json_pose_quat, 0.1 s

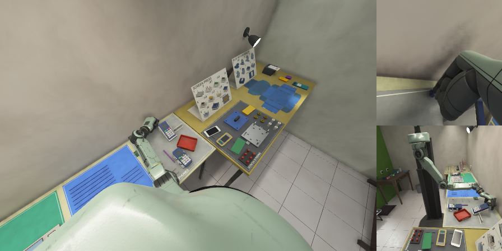R 388 643 23, 47 5 -88, 69 59 41, 0, tips 27 53 97, 23 58 149, 8 52 90, -14 49 80. Base. Head 40 52. Camera 88 49 805, 47 40 -78, 64 -76 0
{"arm": {"position": [0.388, 0.643, 0.023], "rotation": [0.206, 0.430, 0.869, 0.133], "gripper": 0.000, "thumb": [0.027, 0.053, 0.097], "index": [0.023, 0.058, 0.149], "middle": [0.008, 0.052, 0.090], "ring": [-0.014, 0.049, 0.080]}, "base": [0.000, 0.000, 0.000], "head": [0.701, 0.901]}

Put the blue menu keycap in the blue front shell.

{"arm": {"position": [0.384, 0.642, 0.022], "index": [0.023, 0.057, 0.149], "ring": [-0.014, 0.048, 0.080]}}
